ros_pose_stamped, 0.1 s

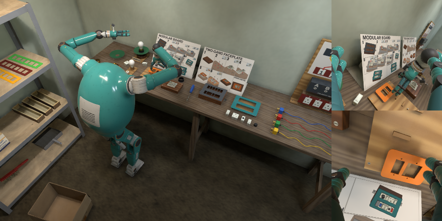R 546 -80 906, 16 3 -99, -39 92 -3, 118, tips 0 -69 146, 12 67 147, -12 67 147. L 533 213 1163, 64 -76 -7, -70 -62 35, 126, tips 0 75 145, 12 -74 147, -12 -74 147. Base. Camera -862 -991 2171, 58 35 -73, 51 -86 0
right_pose: {position: {x: 0.5463, y: -0.0798, z: 0.9056}, orientation: {x: -0.197, y: 0.977, z: 0.000, w: 0.080}}
right_gripper: {position: 0.1182}
right_thumb: {thumb_x: 0.0000, thumb_y: -0.0686, thumb_z: 0.1458}
right_index: {index_x: 0.0115, index_y: 0.0668, index_z: 0.1467}
right_middle: {middle_x: -0.0115, middle_y: 0.0667, middle_z: 0.1465}
left_pose: {position: {x: 0.5329, y: 0.2134, z: 1.1633}, orientation: {x: 0.709, y: -0.184, z: 0.556, w: 0.393}}
left_gripper: {position: 0.1261}
left_thumb: {thumb_x: 0.0000, thumb_y: 0.0749, thumb_z: 0.1454}
left_index: {index_x: 0.0115, index_y: -0.0737, index_z: 0.1469}
left_middle: {middle_x: -0.0115, middle_y: -0.0737, middle_z: 0.1469}
base: {forward: 0.0000, left: 0.0000, turn_left: 0.000}

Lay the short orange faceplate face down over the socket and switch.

right_pose: {position: {x: 0.5614, y: -0.0387, z: 0.8994}, orientation: {x: -0.073, y: 0.997, z: 0.004, w: 0.026}}
right_gripper: {position: 0.1181}
right_thumb: {thumb_x: 0.0000, thumb_y: -0.0678, thumb_z: 0.1458}
right_index: {index_x: 0.0115, index_y: 0.0667, index_z: 0.1467}
right_middle: {middle_x: -0.0115, middle_y: 0.0665, middle_z: 0.1463}
left_pose: {position: {x: 0.5328, y: 0.2136, z: 1.1634}, orientation: {x: 0.709, y: -0.184, z: 0.556, w: 0.393}}
left_thumb: {thumb_x: 0.0000, thumb_y: 0.0751, thumb_z: 0.1459}
left_index: {index_x: 0.0115, index_y: -0.0736, index_z: 0.1470}
left_middle: {middle_x: -0.0115, middle_y: -0.0736, middle_z: 0.1470}
